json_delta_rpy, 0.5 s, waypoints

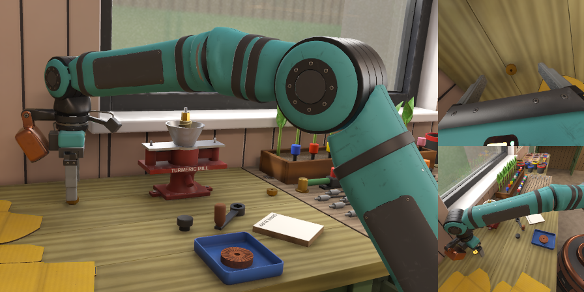R 819 495 42, 0 -1 -100, -99 10 0, 110. Camera -184 552 372, 91 -34 -23, -34 -94 7

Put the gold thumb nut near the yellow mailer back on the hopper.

{"arm": {"position": {"x": -0.4, "y": 0.9, "z": -10.0}, "rotation": {"roll": 0.4, "pitch": 0.0, "yaw": 0.6}, "grip": 0.64}}
